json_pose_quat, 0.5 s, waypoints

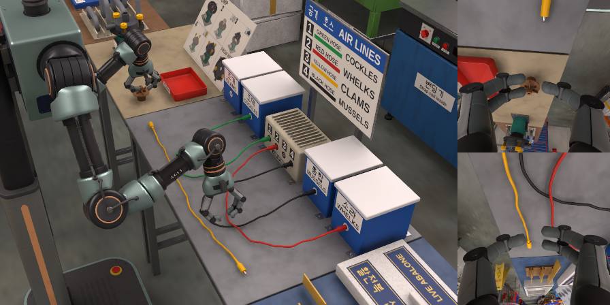R 395 -420 81, 7 -30 -95, 100 7 5, 22, tips 0 -20 129, 12 19 131, -12 19 130. L 386 286 111, 9 29 -95, -100 2 -8, 22, tips 0 20 129, 12 -19 130, -12 -19 131. Base. Camera -71 -1438 1202, 33 71 -62, 91 -42 0
{"right": {"position": [0.395, -0.420, 0.081], "rotation": [0.130, 0.677, 0.719, -0.087], "gripper": 0.022, "thumb": [0.000, -0.020, 0.129], "index": [0.012, 0.019, 0.131], "middle": [-0.012, 0.019, 0.130]}, "left": {"position": [0.386, 0.286, 0.111], "rotation": [0.132, -0.696, 0.702, 0.072], "gripper": 0.022, "thumb": [0.000, 0.020, 0.129], "index": [0.012, -0.019, 0.130], "middle": [-0.012, -0.019, 0.131]}, "base": [0.000, 0.000, 0.000]}

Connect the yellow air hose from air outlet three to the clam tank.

{"right": {"position": [0.394, -0.428, 0.078], "rotation": [0.128, 0.678, 0.719, -0.085], "middle": [-0.012, 0.020, 0.131]}, "left": {"position": [0.385, 0.278, 0.113], "rotation": [0.136, -0.696, 0.701, 0.075], "index": [0.012, -0.020, 0.130]}, "base": [-0.009, -0.096, -0.004]}
